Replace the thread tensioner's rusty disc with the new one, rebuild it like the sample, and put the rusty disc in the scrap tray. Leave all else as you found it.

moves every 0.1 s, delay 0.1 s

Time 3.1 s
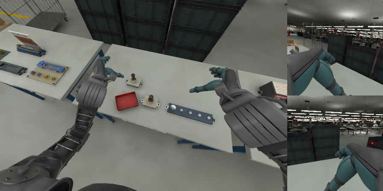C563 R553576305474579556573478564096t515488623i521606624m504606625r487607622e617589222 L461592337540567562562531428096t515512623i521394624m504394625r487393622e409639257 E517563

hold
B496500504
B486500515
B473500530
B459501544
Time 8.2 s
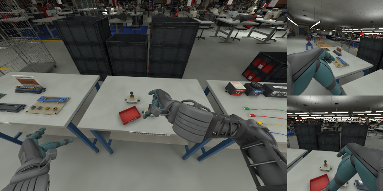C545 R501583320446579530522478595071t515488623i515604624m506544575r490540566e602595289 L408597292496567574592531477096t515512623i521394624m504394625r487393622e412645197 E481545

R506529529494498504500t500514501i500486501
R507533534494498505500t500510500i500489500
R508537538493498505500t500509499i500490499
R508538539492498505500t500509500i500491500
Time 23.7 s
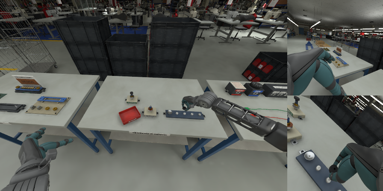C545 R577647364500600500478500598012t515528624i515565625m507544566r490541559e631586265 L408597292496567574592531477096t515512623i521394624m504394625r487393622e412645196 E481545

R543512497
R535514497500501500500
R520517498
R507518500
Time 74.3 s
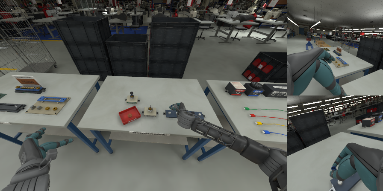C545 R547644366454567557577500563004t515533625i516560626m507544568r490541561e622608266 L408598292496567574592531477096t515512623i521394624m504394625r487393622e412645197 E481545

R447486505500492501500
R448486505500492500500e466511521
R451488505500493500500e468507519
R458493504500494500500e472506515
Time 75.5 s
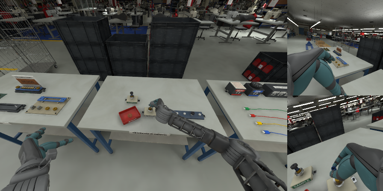C545 R511640369444567548565500576004t515533625i516560626m507544568r490541561e599618278 L408597292496567574592531477096t515512623i521394624m504394625r487393622e412645197 E481545

R500504501
R500504500
R500505500
R500506500
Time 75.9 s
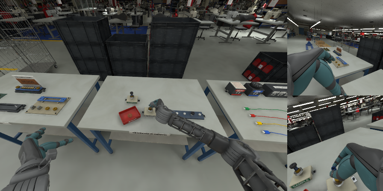C545 R511642369444567548565500576004t515533625i516560626m507544568r490541561e599619278 L408597292496567574592531477096t515512623i521394624m504394625r487393622e412645197 E481545

R500508500
R500510500
R501512500
R501513500
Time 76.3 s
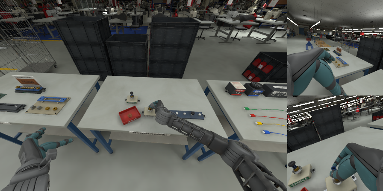C545 R511645369444567548565500576004t515533625i516560626m507544568r490541561e599620277 L408597292496567574592531477096t515512623i521394624m504394625r487393622e412645197 E481545

R500511500
R500508500
R500505500
hold
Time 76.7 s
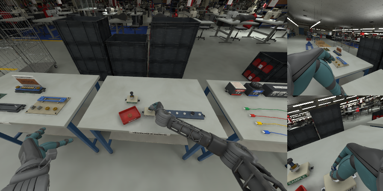C545 R511650369444567548565500576004t515533625i516560626m507544568r490541561e598621276 L408597292496567574592531477096t515512623i521394624m504394625r487393622e412645197 E481545

hold
R500499500t501503499i500496499
Rt500501500i500499500
R501499499t500499500i500501500
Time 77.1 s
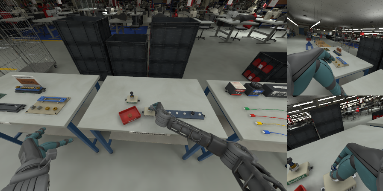C545 R511650369444567548565500576004t515533625i516560626m507544568r490541561e598622276 L408597292496567574592531477096t515512623i521394624m504394625r487393622e412645197 E481545

R502497498t500497500i500503500
R509491494t500495500i500505500e512493499
R517486490500499499500t500485499i500516499m500500502r500499502e521488497
R527487491499495495500t500488500i500513499r500499504e529482494
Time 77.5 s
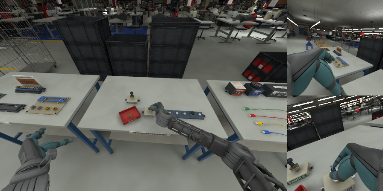C545 R513649368444567548565500576008t515530625i516563626m507544568r490541561e601620276 L408597292496567574592531477096t515512623i521394624m504394625r487393622e412645197 E481545

R534493494498491491500e534476492
R540498498497488489500m499500504r500500503
R543501500496487487500
R544501501496486487500i499500500
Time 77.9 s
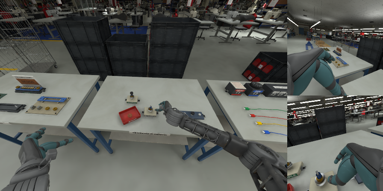C545 R527646365447575540555495583027t515518625i516576625m507544571r490540565e614611272 L408598292496567574592531477096t515512623i521394624m504394625r487393622e412645196 E481545

R543502501496486487500m500500501
R543503501497486486500
R542502500497486486500
R543502500496486487500
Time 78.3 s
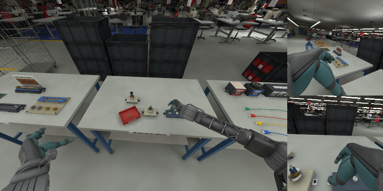C545 R546647364456586526536490593027t515518625i515576625m506544574r490540566e626598267 L408598292496567574592531477096t515512623i521394624m504394625r487393622e412645196 E481545

R543503500496486487500
R543503500496486486500
R542503501496487486500
R542503500497486487500
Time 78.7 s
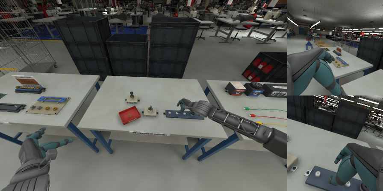C545 R566649364471595513514491599027t515518625i515576625m506544574r490540566e633588262 L408598292496567574592531477096t515512623i521394624m504394625r487393622e412645196 E481545

R542503500497486487500
R543503500496486486500
R540505500496487486500
R532512500497489489500
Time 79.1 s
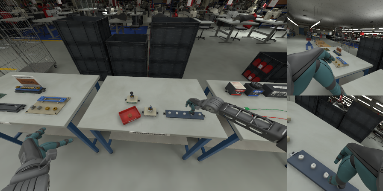C545 R585650363488599504492495600027t515518625i515576625m506544574r490540566e636583259 L408598292496567574592531477096t515512623i521394624m504394625r487393622e412645196 E481545

R523520499498492493500
R512524499499496496500
R504523500
R500514500
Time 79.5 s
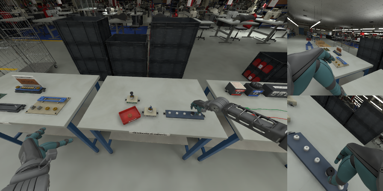C545 R596657363500600500480500598027t515518625i515576625m506544574r490540566e636583259 L408598292496567574592531477096t515512623i521394624m504394625r487393622e412645196 E481545

R500505500
hold
hold
hold
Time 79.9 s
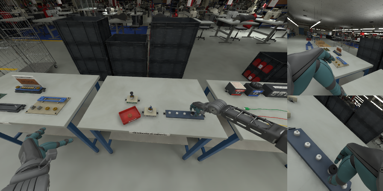C545 R596661363500600500481500598027t515518625i515576625m506544574r490540566e635585259 L408598292496567574592531477096t515512623i521394624m504394625r487393622e412645196 E481545

hold
R499500500t500513500i500488500
R499500499
R499500499t500511500i501489500
Rt500504499i501496499m500500499r500500499
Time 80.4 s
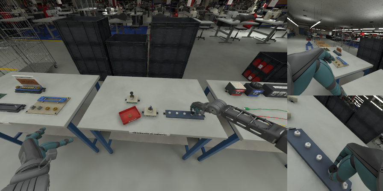C545 R596661363500600500480500598012t515528625i515567626m506544574r490540566e635585259 L408598292496567574592531477096t515512623i521394624m504394625r487393622e412645196 E481545

Rt500505498i501495498m500500497r500500497
Rt501508498i501493498
Rm500500497r500500497
Rm500500497r500500497
